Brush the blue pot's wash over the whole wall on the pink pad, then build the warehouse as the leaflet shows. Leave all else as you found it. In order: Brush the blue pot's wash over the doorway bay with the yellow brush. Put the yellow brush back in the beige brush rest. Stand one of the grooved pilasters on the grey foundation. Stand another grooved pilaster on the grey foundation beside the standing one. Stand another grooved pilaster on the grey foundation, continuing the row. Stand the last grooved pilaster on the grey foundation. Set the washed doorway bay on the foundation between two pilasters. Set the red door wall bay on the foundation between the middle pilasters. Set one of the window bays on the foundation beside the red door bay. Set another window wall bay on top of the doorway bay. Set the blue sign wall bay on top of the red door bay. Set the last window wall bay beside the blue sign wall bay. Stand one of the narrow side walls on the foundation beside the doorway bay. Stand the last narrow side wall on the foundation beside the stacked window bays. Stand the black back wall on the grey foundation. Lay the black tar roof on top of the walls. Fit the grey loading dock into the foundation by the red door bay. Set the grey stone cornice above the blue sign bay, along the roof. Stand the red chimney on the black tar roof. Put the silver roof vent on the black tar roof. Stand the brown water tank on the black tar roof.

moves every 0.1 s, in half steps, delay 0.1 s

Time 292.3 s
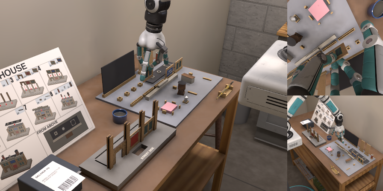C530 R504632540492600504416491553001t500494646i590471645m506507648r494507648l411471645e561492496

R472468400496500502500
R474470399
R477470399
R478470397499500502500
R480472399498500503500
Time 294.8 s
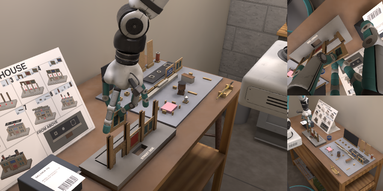C530 R483621443488599499417490555001t500494646i589471645m506508648r494508648l411471645e560483453

hold
hold
R503498502
R503500502
hold
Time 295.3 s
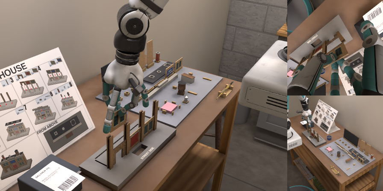C530 R484621444488599499417490555001t500494646i589471645m506508648r494508648l411471645e560483453

R504502501
R504504501
R503506502
R503504502
R506502502500500503500
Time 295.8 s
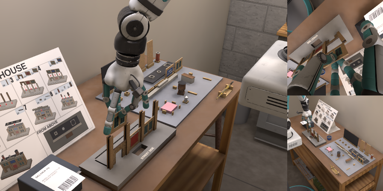C530 R484623444488599499417490555001t500494646i589471645m506508648r494508648l411471645e559484453

R506502499504500501500
R502504497511500495500
R499506494512500494500
R499506494
R501506498
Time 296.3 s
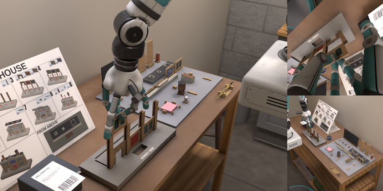C530 R483624443490599506417489554001t500494646i589471645m506508648r494508648l411471645e557486451

R502506501
R502506501
hold
hold
hold
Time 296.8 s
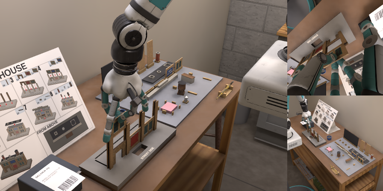C530 R483626443490599506417489554001t500494646i589471645m506508648r494508648l411471645e556486451

R504510501
R504524501
R503534500
R503536500
R504530501
